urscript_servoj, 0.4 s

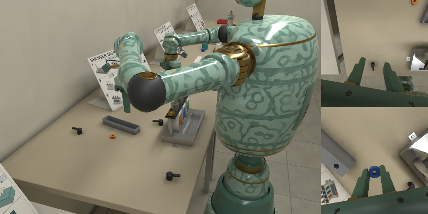R joints 81 39 -84 90 -134 103 125, 513 -207 144, 2 1 -100, -96 28 -2, 23. L joints 98 78 -86 128 135 -118 -89, 350 338 270, 0 0 -100, 1 -100 0, 39. Torso joints 380. Base. Camera -217 1070 730, 47 -76 -45, -85 -52 0
servoj([1.4052, 0.6759, -1.4739, 1.5705, -2.3413, 1.7998, 2.1852]) # right
rq_move(202) # right
servoj([1.7183, 1.3585, -1.4932, 2.2352, 2.3593, -2.0572, -1.5575]) # left
rq_move(164) # left
set_torso([0.380])
set_base([0.000, 0.000, 0.0000])

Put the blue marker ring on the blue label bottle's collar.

servoj([1.4501, 0.5767, -1.4612, 1.8071, -2.3824, 1.9403, 2.4405]) # right
rq_move(225) # right
